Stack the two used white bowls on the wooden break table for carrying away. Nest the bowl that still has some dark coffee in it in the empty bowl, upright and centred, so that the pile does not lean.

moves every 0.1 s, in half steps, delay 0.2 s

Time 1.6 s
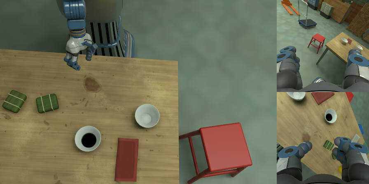C569 R458746378501589455437466430045t500465616i515533618m485533618e454638454 L549752532545533417426461445115t500572616i515429617m485429617e515660599

R493558452498470518500t500508498i500494499m500494499
R491560451496470517500t500499501i500501501m500501501
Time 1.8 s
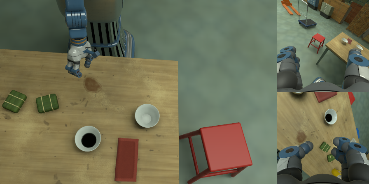C569 R457752373500589455448461424039t500468615i515530616m485530616e456640445 L549752532545533417426461445115t500572616i515429617m485429617e515660599

R491562449496470514500t500503499i500497499m500497499e494548425
R492566447494470513500t500510496i500491497m500491497
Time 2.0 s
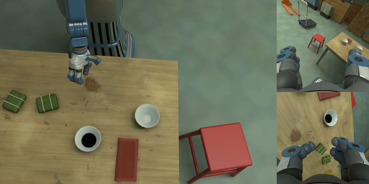C569 R456759368498589454460457419033t500472615i515528617m485528617e459645437 L549752532545533417426461445115t500572616i515429617m485429617e515660599

R490570446494468513500t500501500i500499500m500499500
R494574446492466512500t500506498i500495499m500495499
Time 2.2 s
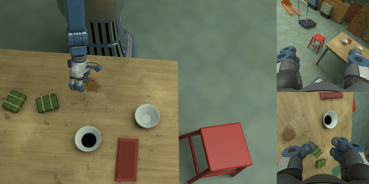C569 R455766362499588452471454416033t500472615i515527616m485527616e459650429 L549752532545533417426461445115t500572616i515429617m485429617e515660599

R494576446489468510500t500494503i500504502m500504502
R494580446487468508500
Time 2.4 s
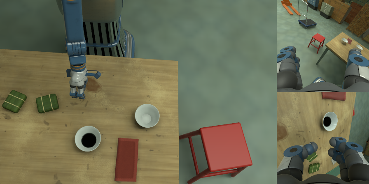C569 R455774356501587451484451414025t500476613i515524616m485524616e458656420 L549752532545533417426461445115t500572616i515429617m485429617e515660599

R496584447487468506500
R496584452485470505500
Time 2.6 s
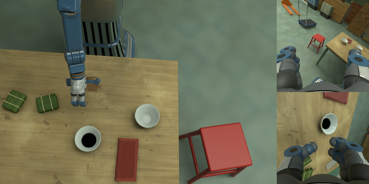C569 R454783350504585447497447415026t500475614i515524616m485524616e456664413 L549752532545533417426461445115t500572616i515429617m485429617e515660599

R497580460483474504500
R497568472487480501500
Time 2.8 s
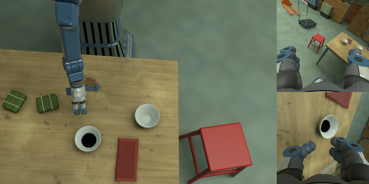C569 R454792344509582444508443418032t500472616i515527617m485527617e454674406 L549752532545533417426461445115t500572616i515429617m485429617e515660599

R498550484490486501500i500501500m500501500
R500530493493492500500
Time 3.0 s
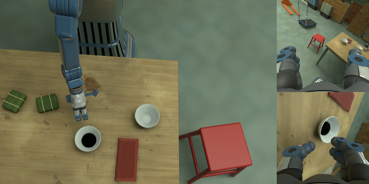C569 R453801340513579441516439422033t500471616i515527617m485527617e452684401 L549752532545533417426461445115t500572616i515429617m485429617e515660599

R501512498
hold
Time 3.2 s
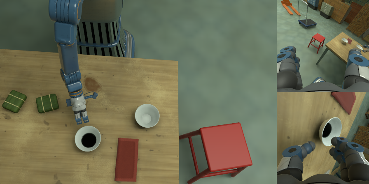C569 R453806339516577439519437425034t500471616i515527617m485527617e451690399 L549752532545533417426461445115t500572616i515429617m485429617e515660599

hold
hold
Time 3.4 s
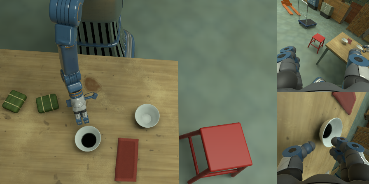C569 R453807339517577438520436426034t500471616i515528617m485528617e451692398 L549752532545533417426461445115t500572616i515429617m485429617e515660599

R502508489t500503500i500498500m500498500
R506520480t500505500i500495500m500495500
R509532472502500501500t500505500
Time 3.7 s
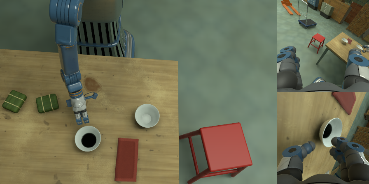C569 R453806339517577438520436426034t500471616i515528617m485528617e451692398 L549752532545533417426461445115t500572616i515429617m485429617e515660599

R509540468t500505500i500495500m500495500
R507536471t500505500i500495500m500495500
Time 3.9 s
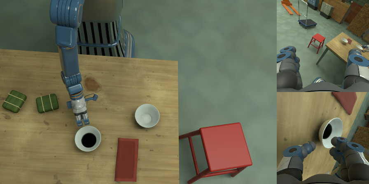C569 R454809337516577438520436426031t500473616i515527617m485527617e451695398 L549752532545533417426461445115t500572616i515429617m485429617e515660599

R505528482t500505500i500495500m500495500
R504514491t500505500i500495500m500495500
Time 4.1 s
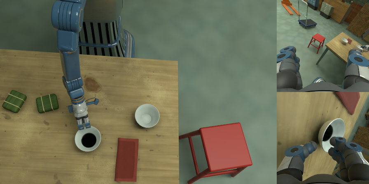C569 R455813333516577439520437425026t500476616i515524617m485524617e451700396 L549752532545533417426461445115t500572616i515429617m485429617e515660599

R501504498t500505500i500495500m500495500
Rt500505500i500495500m500495500
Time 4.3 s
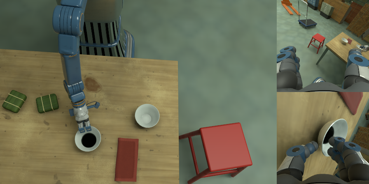C569 R455816331516578439520437425021t500478616i515522617m485522617e451704395 L549752532545533417426461445115t500572616i515429617m485429617e515660599

Rt500505500i500495500m500495500
Rt500506500i500494500m500494500
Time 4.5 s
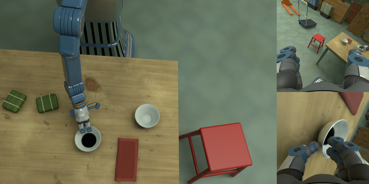C569 R456817330516577439520437425016t500481616i515519618m485519618e451704395 L549752532545533417426461445115t500572616i515429617m485429617e515660599

Rt500506500i500493503m500493503
Rt500502500i500493502m500493502
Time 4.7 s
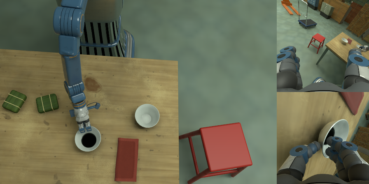C569 R456817331516577439520437425011t500483616i515517618m485517618e451704395 L549752532545533417426461445115t500572616i515429617m485429617e515660599

Rt500500499i500492500m500492500
Rt500502499i500493498m500496498
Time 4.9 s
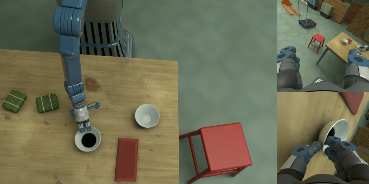C569 R456817331516577439520437425006t500486617i515514619m485514619e451704395 L549752532545533417426461445115t500572616i515429617m485429617e515660599

Rt500512493i500490494m500490494
Rt500521486i500485490m500483489
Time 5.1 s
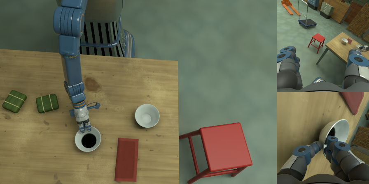C569 R456817331516577439520437425004t500486617i515512621m485513621e451704395 L549752532545533417426461445115t500572616i515429617m485429617e515660599

Rt500526479i500480485m500479485
Rm500480485
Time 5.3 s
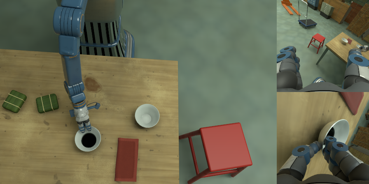C569 R456817330516577439520437425002t500486617i515510620m485510621e451704395 L549752532545533417426461445115t500572616i515429617m485429617e515660599

Rt500522481m500479484
Ri501478485m500478484
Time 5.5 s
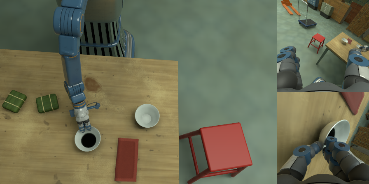C569 R456817331516578439520437425000t500489616i515510620m485510620e451704395 L549752532545533417426461445115t500572616i515429617m485429617e515660599

hold
hold
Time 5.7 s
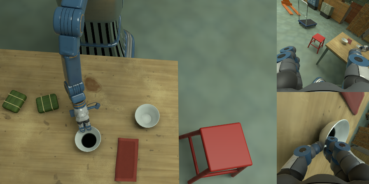C569 R456817331516578439520437425000t500490615i515511620m485511620e451704395 L549752532545533417426461445115t500572616i515429617m485429617e515660599

R500496500
hold
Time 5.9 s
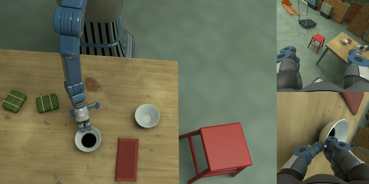C569 R456817331516578439520437425000t500490615i515511620m485512620e451704395 L549752532545533417426461445115t500572616i515429617m485429617e515660599

hold
hold
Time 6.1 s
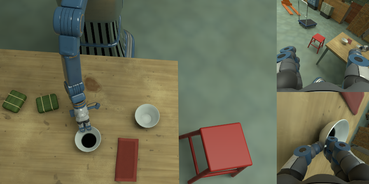C569 R456817330516578439520437425000t500490615i515511620m485512620e451704395 L549752532545533417426461445115t500572616i515429617m485429617e515660599

R500486500
R504472501t500520483m499477484
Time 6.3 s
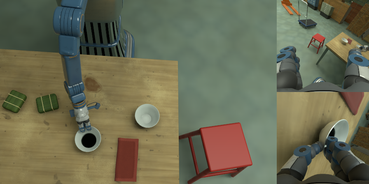C569 R456817331516578439520437425000t500490615i515511620m485512620e451704395 L549752532545533417426461445115t500572616i515429617m485429617e515660599

R517456506
R531448515
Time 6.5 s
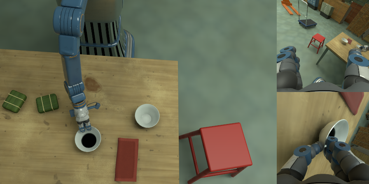C569 R456816330516578439520437425000t500490615i515511620m485512620e451703396 L549752532545533417426461445115t500572616i515429617m485429617e515660599

R550444523
R567450529
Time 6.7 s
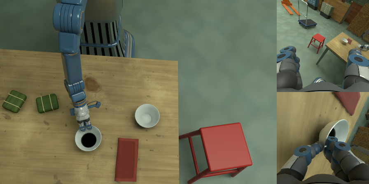C569 R457812331516578439520437425000t500490615i515511620m485512620e453699396 L549752532545533417426461445115t500572616i515429617m485429617e515660599

R581458533498498499500
R585466534
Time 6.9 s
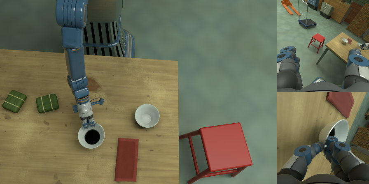C569 R462806333516578439520437425000t500490615i515511620m485512620e457693398 L549752532545533417426461445115t500572616i515429617m485429617e515660599

R587474535
R588480538
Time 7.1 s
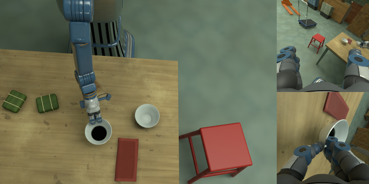C569 R471801337517577439520437425000t500490615i515511620m485512620e463687400 L549752532545533417426461445115t500572616i515429617m485429617e515660599

R588486538
R590488537
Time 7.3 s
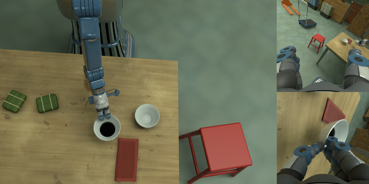C569 R480798341517577439520436425000t500490615i515511620m485512620e470684402 L549752532545533417426461445115t500572616i515429617m485429617e515660599

R590492537498498499500m499476483
R590494537
